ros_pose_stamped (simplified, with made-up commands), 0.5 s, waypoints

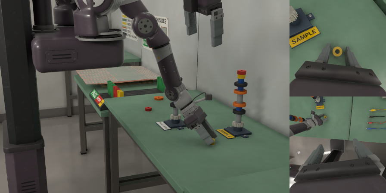R 323 -257 438, 23 23 -95, 17 -97 -20, 94. L 517 -11 21, 47 -45 -76, -70 -72 -1, 47. Base. Camera -171 -1098 543, 35 90 -27, 93 -36 -1
right_pose: {position: {x: 0.3233, y: -0.2572, z: 0.4381}, orientation: {x: -0.984, y: -0.073, z: -0.124, w: 0.108}}
right_gripper: {position: 0.0940}
left_pose: {position: {x: 0.5168, y: -0.0108, z: 0.0211}, orientation: {x: 0.870, y: -0.353, z: 0.320, w: 0.127}}
left_gripper: {position: 0.0470}
base: {forward: 0.0000, left: 0.0000, turn_left: 0.000}

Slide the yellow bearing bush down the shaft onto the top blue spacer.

right_pose: {position: {x: 0.3236, y: -0.2571, z: 0.4380}, orientation: {x: -0.984, y: -0.073, z: -0.124, w: 0.108}}
left_pose: {position: {x: 0.5167, y: -0.0116, z: 0.0212}, orientation: {x: 0.870, y: -0.353, z: 0.320, w: 0.127}}
left_gripper: {position: 0.0000}
base: {forward: 0.0000, left: 0.0001, turn_left: 0.000}
